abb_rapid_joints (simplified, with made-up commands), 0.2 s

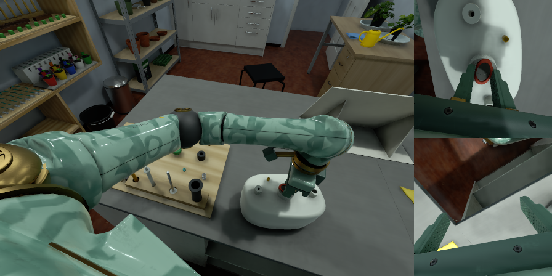R joints 87 78 -90 144 -132 104 -146, 305 -290 189, 0 0 -100, 0 100 0, 110. L joints 71 8 -73 89 107 -126 38, 459 -8 142, 1 0 -100, 99 16 1, 26. Torso joints 312. Base. Head 35 47. Camera 141 45 597, 56 39 -74, 57 -82 0
T_ROB_R: MoveAbsJ [87.1,77.8,-89.6,143.7,-132.2,103.6,-146.2], v10, fine, tool0;
T_ROB_R: g_MoveTo 110.0;
T_ROB_L: MoveAbsJ [71.4,8.4,-72.9,89.2,106.8,-125.9,37.6], v10, fine, tool0;
T_ROB_L: g_MoveTo 25.6;
Set_torso [312.0];
Set_base [0.0,0.0,0.0];
Set_head [34.9,47.3];

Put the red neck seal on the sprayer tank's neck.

T_ROB_L: MoveAbsJ [71.4,8.3,-72.9,89.1,106.7,-125.9,37.6], v10, fine, tool0;
T_ROB_L: g_MoveTo 56.7;
